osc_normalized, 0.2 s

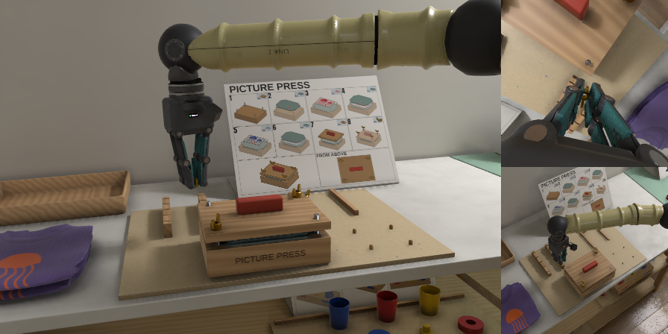R 849 204 132, 0 0 -100, -20 98 0, 13. Base. Camera -13 318 376, 93 -25 -26, -26 -96 -4

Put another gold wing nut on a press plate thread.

[-0.021, 0.029, 0.010, 0.004, 0.011, 0.100, 0.99, 0.000, 0.000, 0.000]
